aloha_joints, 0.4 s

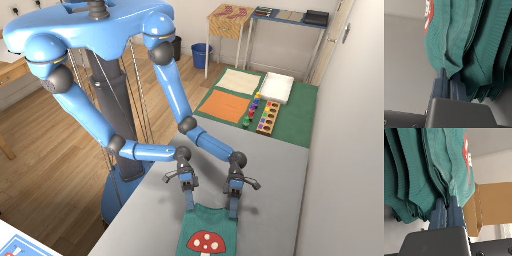R joints -46 21 79 -68 -72 -11, 613 57 76, 89 -35 -30, 24 -20 95, 6. L joints 12 23 77 62 -59 -156, 721 177 75, 71 -63 -31, -24 20 -95, 6. Torso joints 574. Base. Camera 1043 -195 958, -63 37 -68, 51 86 1
[0.206, 0.395, 1.346, 1.081, -1.037, -2.724, 0.07, -0.807, 0.370, 1.376, -1.189, -1.260, -0.193, 0.06, 0.574, 0.000, 0.000, 0.000]

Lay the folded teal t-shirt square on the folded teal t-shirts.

[0.212, 0.382, 1.348, 1.088, -1.032, -2.736, 0.00, -0.816, 0.363, 1.369, -1.198, -1.255, -0.179, 0.00, 0.574, 0.000, 0.000, 0.000]
